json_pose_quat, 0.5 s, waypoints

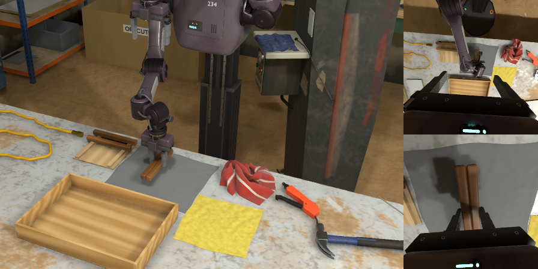R 507 -14 52, 0 0 -100, -2 100 0, 39. L 438 -70 500, 0 0 -100, 0 100 0, 110. Base. Camera 1856 681 1114, -79 -31 -53, -38 92 3
{"right": {"position": [0.507, -0.014, 0.052], "rotation": [0.002, 0.008, -1.000, -0.001], "gripper": 0.039}, "left": {"position": [0.438, -0.070, 0.500], "rotation": [0.002, 0.000, -1.000, -0.001], "gripper": 0.110}, "base": [0.000, 0.000, 0.000]}

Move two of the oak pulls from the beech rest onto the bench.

{"right": {"position": [0.507, -0.015, 0.037], "rotation": [-0.001, 0.007, -1.000, -0.002], "gripper": 0.034}, "left": {"rotation": [0.002, 0.000, -1.000, -0.002]}}
